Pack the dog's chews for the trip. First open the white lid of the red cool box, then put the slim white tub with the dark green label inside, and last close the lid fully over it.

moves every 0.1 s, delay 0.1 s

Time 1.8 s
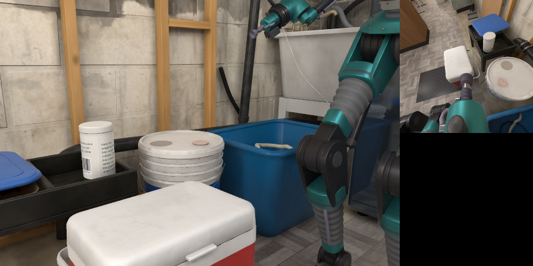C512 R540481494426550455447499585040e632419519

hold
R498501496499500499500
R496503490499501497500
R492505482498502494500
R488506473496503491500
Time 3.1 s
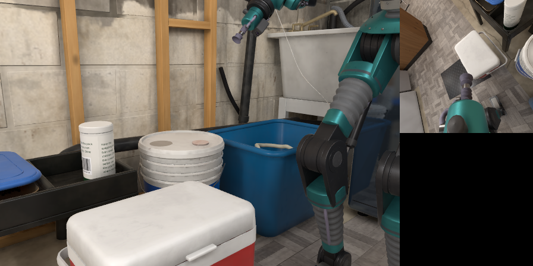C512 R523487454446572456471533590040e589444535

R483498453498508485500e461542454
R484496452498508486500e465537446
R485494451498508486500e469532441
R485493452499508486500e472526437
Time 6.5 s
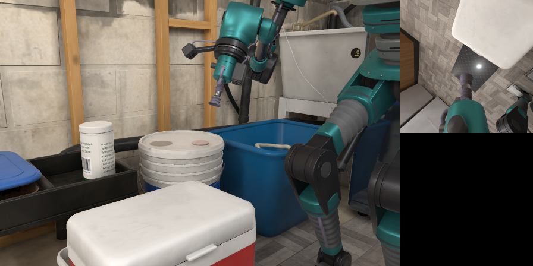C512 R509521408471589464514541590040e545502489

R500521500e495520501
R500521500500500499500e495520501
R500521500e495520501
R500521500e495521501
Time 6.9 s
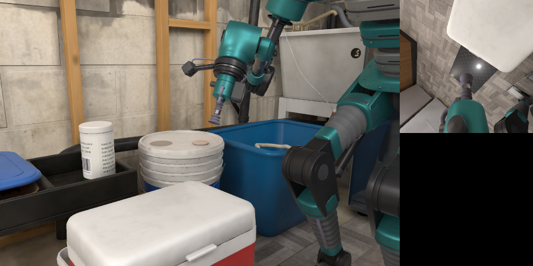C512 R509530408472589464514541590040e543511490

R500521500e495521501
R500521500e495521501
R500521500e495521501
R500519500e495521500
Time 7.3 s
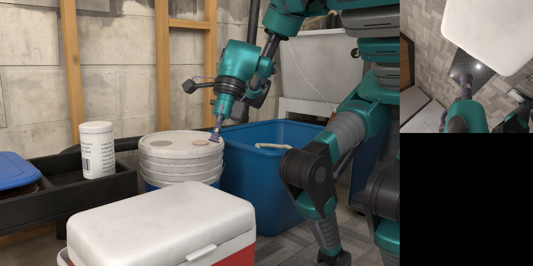C512 R509540408472589464514541590040e541521490

R500519500e494521500
R499521500e494521501
R499521499e494521501
R500519499e494520500
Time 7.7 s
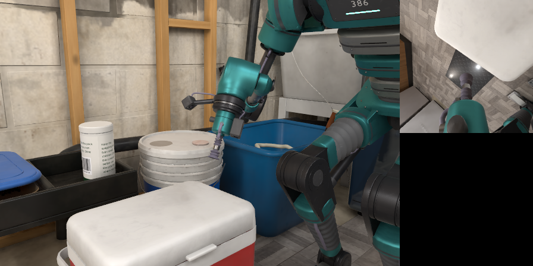C512 R509549408472589464514541590040e538530491

R500518500e494520501
R500519500500500501500e494520502
R500519500e493519502
R500518500e493518502
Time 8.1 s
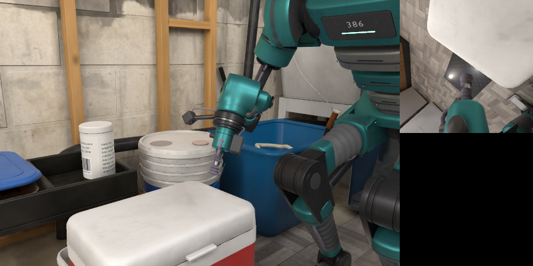C512 R509557408471589464514541590040e536539491

R500516500e493517501
R500513500e492516501
R500510500e493511501
R500506500e494504502
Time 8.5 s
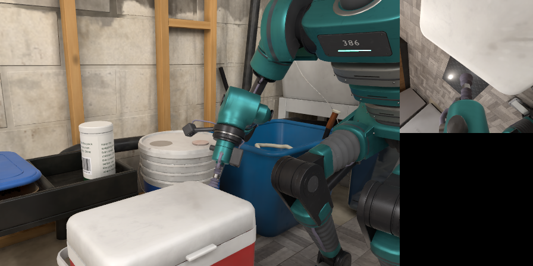C512 R509564408471589464514541590040e532546492

Re496500502
hold
hold
R501505500502500497500
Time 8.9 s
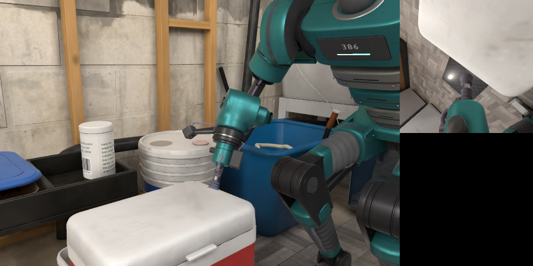C512 R509564408471589464514541590040e530547492

R502510501505501493500
R502514502507501490500
R502518502509501488460
R502521500509502488500
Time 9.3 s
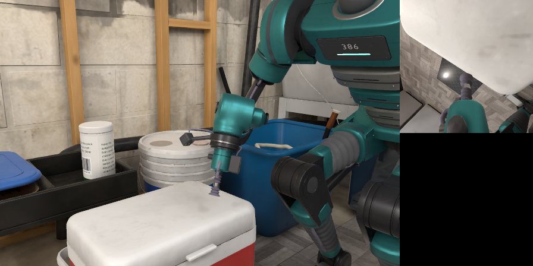C512 R509569409481594471519532593040e530548490

R502522499508502490500
R501518499505501493500
R501513499
R500510499501500499500
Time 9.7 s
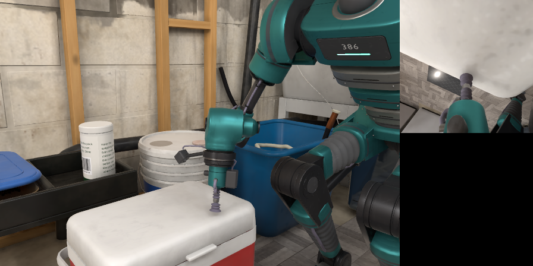C512 R510577408494598480525520595000e529549486

R500507499
R500504499
R500502500
hold
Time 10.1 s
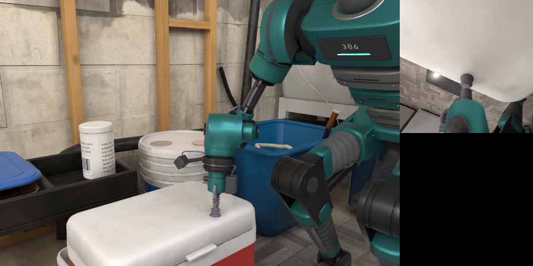C512 R510580408494598481525520595000e529549485

hold
R500499502499500499500
R499496502497500499500
R499492503496500499500
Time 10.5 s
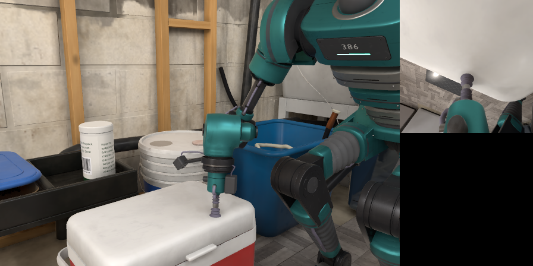C512 R510580408496598481525520595000e529549485

R498487504495500497500
R496479505492500495500
R493472507490500493500
R490470510488500491500
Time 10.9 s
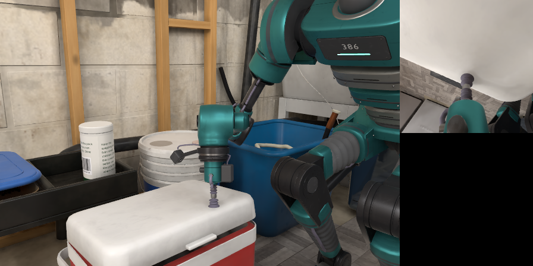C512 R509573410502596472526526593000e529548488

R488467513486500489500e498490523
R486467516485500489500
R485469518485501489500
R483470520485501489500
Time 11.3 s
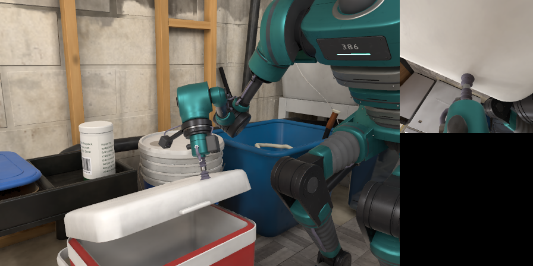C512 R504560415517587453532540586000e527543497

R482472522484501490500e505489521
R481475524484501490500e509493517
R480477525484502490500e509495513
R479480527485502490500e508497510
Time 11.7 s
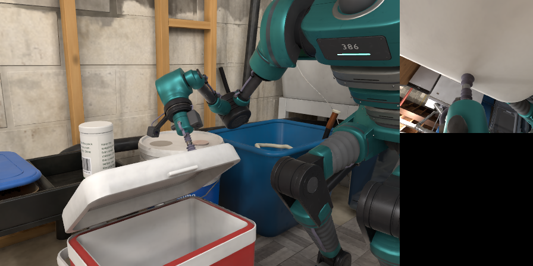C512 R497547424530570435541553575000e528539506

R477482528485502490500
R477485529484503490500
R476487530484503490500
R476491531485503490500
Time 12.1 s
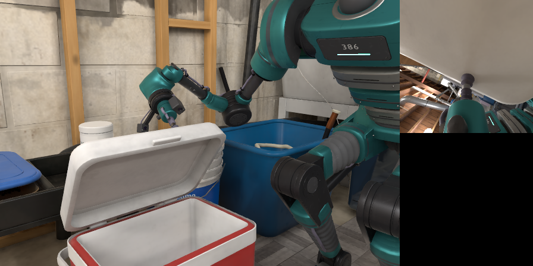C512 R487539436536548420552561560000e530538509

R476493531485503489500
R476497531485503489500
R476499531485503489500
R477502529486502489500e490493501
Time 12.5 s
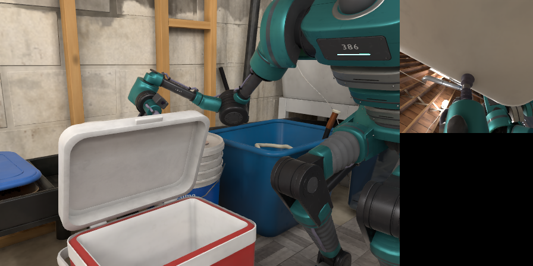C512 R476535449539522411564563544000e529537509

R480504526488502490530e488490503
R484505520492502493500e490494500
R489505514496502495500e493497499
R490504513502503496500
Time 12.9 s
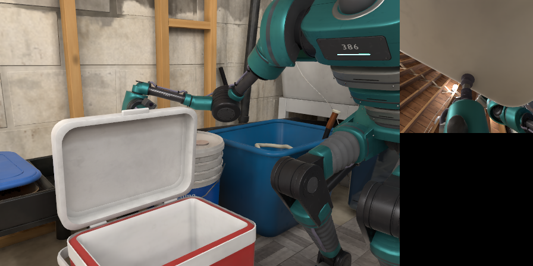C512 R469537460539503408572561533040e523534509

R489504514509505497500
R487505516514506497500
R485506517516507497500
R485508518516507496500
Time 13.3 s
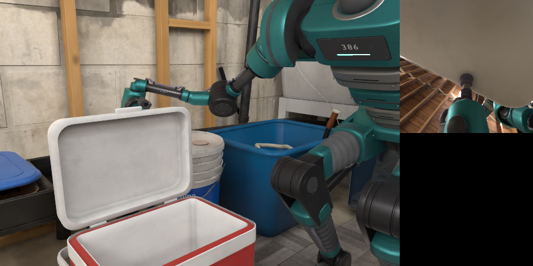C512 R463538466533515407578551535040e521530511

R485509518516508496500
R486509517516508496500
R487510516515508496500
R489509513513507497500
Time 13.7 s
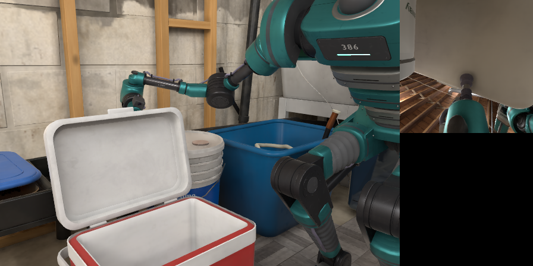C512 R457542474524535409585537537040e519524515

R492507509510506498500
R496504504505503499500
hold
hold
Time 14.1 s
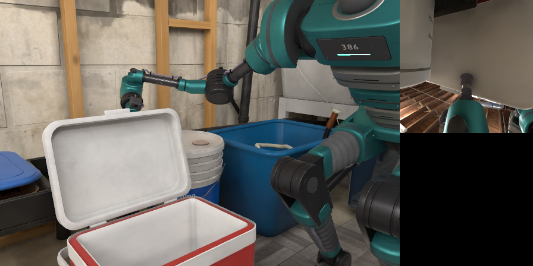C512 R454545478519545413589531535040e518521517

R500500500
R499500501501500500500
R495499505503501501500
R491497509507502503500
R490492509512503505500
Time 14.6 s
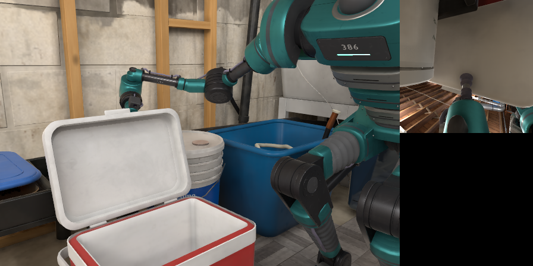C512 R453545479517548414589530535040e518520517

R491488507515503506500
R492486504516504507500
R493486502516504507500
R493485500516504507500
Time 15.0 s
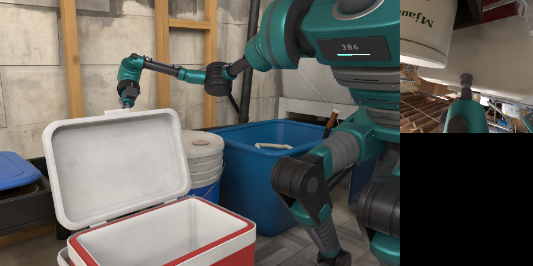C512 R449540482508567427588530537040e518515521

R492485499516504508500
R492486499516505508500
R491487499516505507500
R488487498516504507500
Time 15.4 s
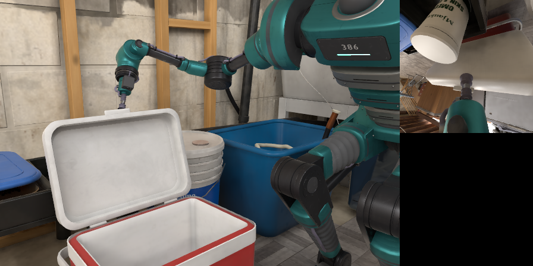C512 R445533482495584446587531539040e518510523

R485488497516505507500
R482490496516505507500
R479494495516505507500
R476500495515505507500
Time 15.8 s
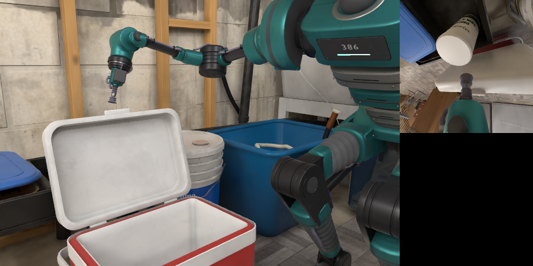C512 R438528480483593469587529540040e513501523

R475505496515505506500
R480508499512505504500
R487509501508504503500
R493507501504502502500
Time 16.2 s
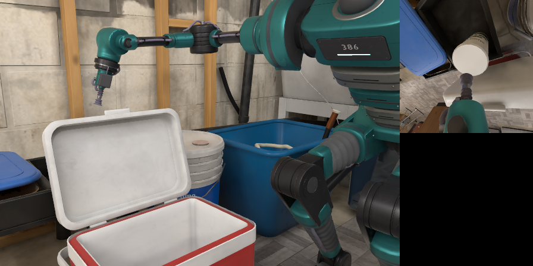C512 R429531479475596489588528539040e505483520

hold
hold
hold
R501506500502500497500
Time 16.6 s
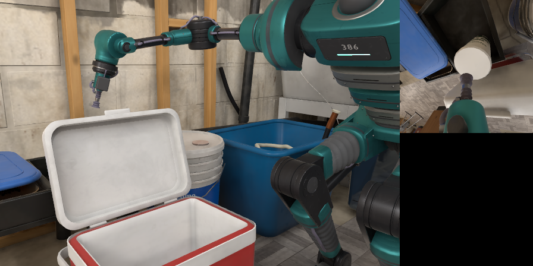C512 R428532479473596492588528539040e503479518

R501513501504500494460
R501520501505500492500
R500523501505501492500
R500520500504500494500
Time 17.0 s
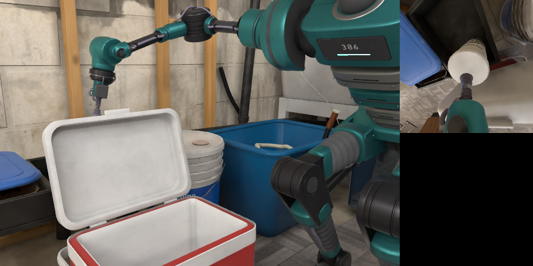C512 R428539480482598498590517540000e500472513

R499514499
R499510500
R499507500
R500505501
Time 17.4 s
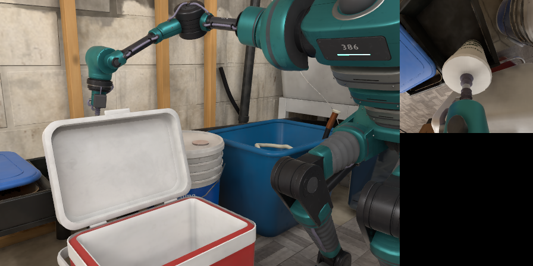C512 R428544480486599500590513541000e495470507

hold
hold
R501497501
R501488501
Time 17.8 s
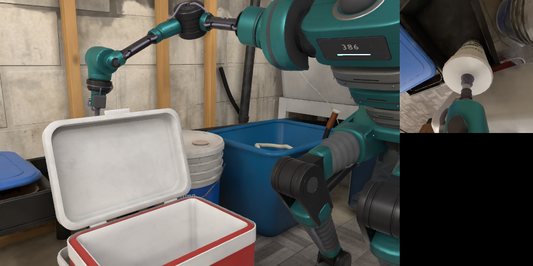C512 R428544480486599500590513541000e495470506

R499473500501500501500
R499462499501500502500
R499453500501501503500
R499447500501501503500
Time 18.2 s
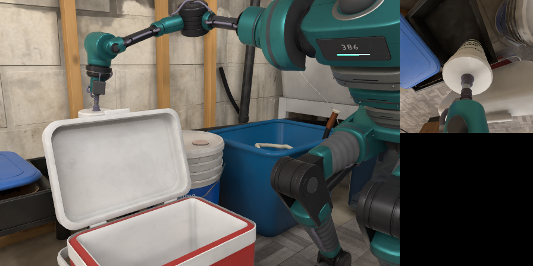C512 R428532480485599501590513541000e498468509

R500445499502500504500
R501445498502500504500
R503445497502500504500
R505445494502500504500
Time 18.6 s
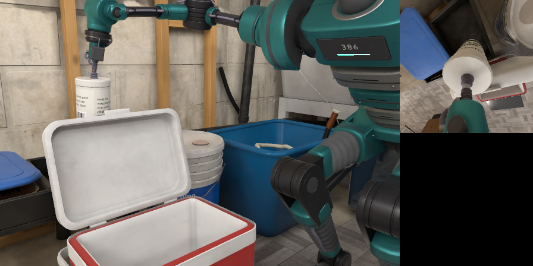C512 R428509479480598504590517540000e501464512

R508446492501500504500
R511448489501500504500
R515451485
R519453480499500502500
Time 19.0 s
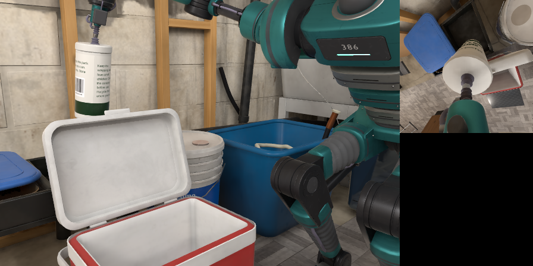C512 R432486475475597506589520541000e504456511

R524460475
R529468471498500500500
R533480466497500499500
R536491463496500499500
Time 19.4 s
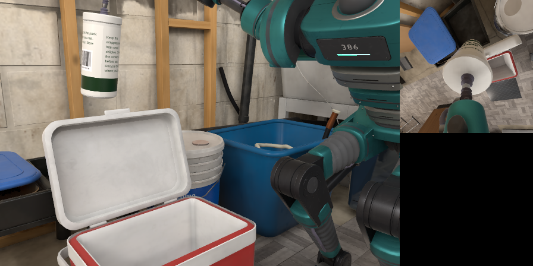C512 R443470463474597504589522540000e507447509

R536504462496500498500
R535514463496500497500
R532525466496500496500
R530531469496500496500
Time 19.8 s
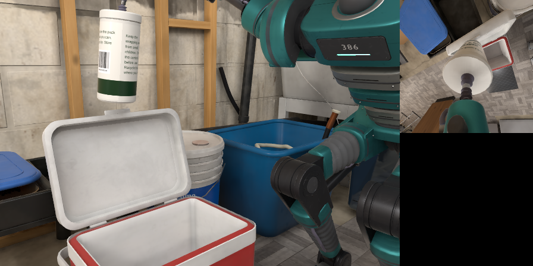C512 R458474447478597499590521539000e508443507

R526537473497500497500
R523542476497500497500
R521546480497500497500
R519548483e488511494
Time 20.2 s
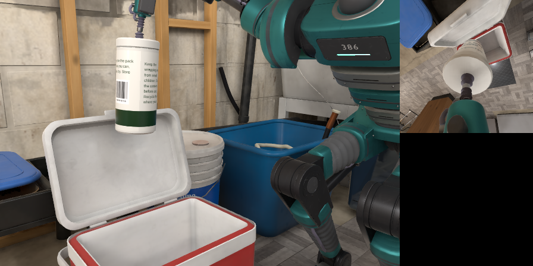C512 R469490436482598494591519538000e506444506

R517549486499499498500
R515550488499499497500
R514552491
R513552493
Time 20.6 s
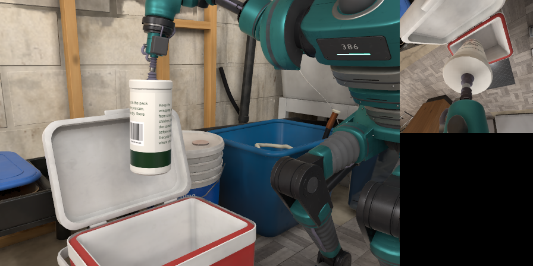C512 R476512430485599493591517539000e501448502

R511553495500501499500
R510553497500501498500
R509553499
R508553500501500499500
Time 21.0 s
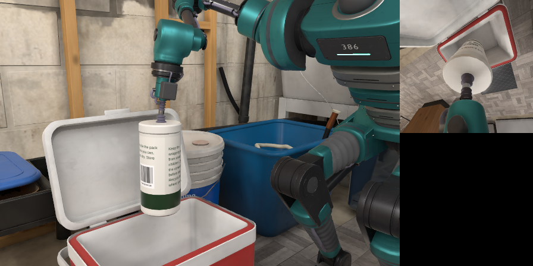C512 R480535427486599494591515538000e494454495

R506554500
R506554500
R505554500
R505554500
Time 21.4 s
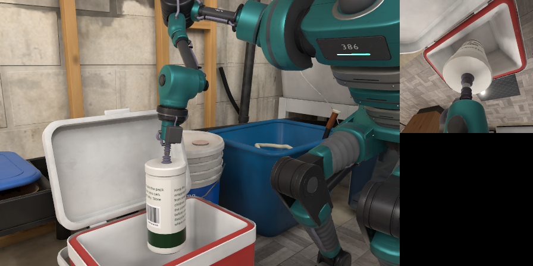C512 R483559427486599495591515538000e487464486

R504554501
R504554501501500500500e494540483
R503554500
R503552500
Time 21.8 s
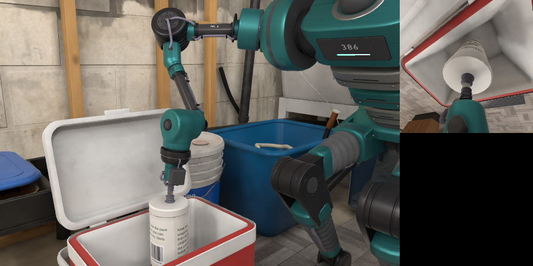C512 R484583426486599496591514538000e483480477

R503545500
R502538501
R501528501
R501519501
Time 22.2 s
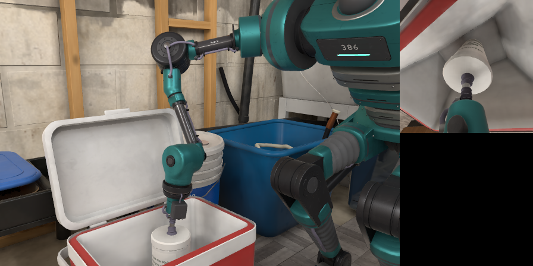C512 R485601426486599496592514538000e483496469

R501512501
R501508501
R501506500
R500505500
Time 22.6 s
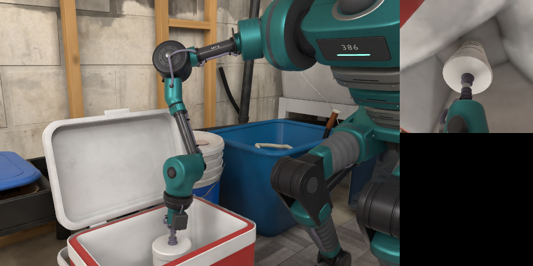C512 R485607426486599496591514538000e484501467

R500503500
hold
hold
R501503501500500500530
hold
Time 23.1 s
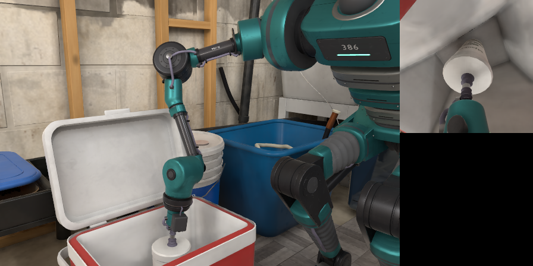C512 R485608426486599496591514538000e485502467

hold
hold
hold
R500496501
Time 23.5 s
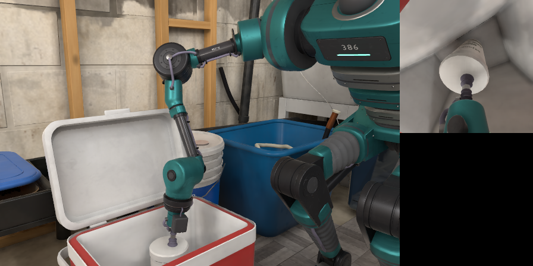C512 R485608426487599496591514538040e485502467

R500491501
R499483500
R499474501
R498464502
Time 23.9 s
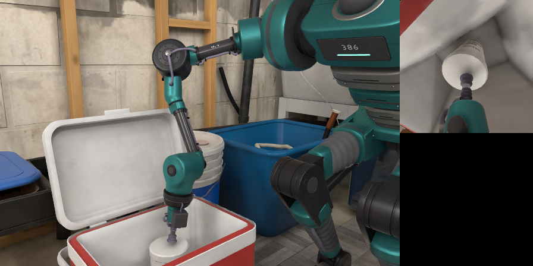C512 R485604426486599495591514538040e484499468

R497455502499500500500
R496449505498501500500e500463527
R495447506498502501500e504466533
R492447508497503502500e508468537
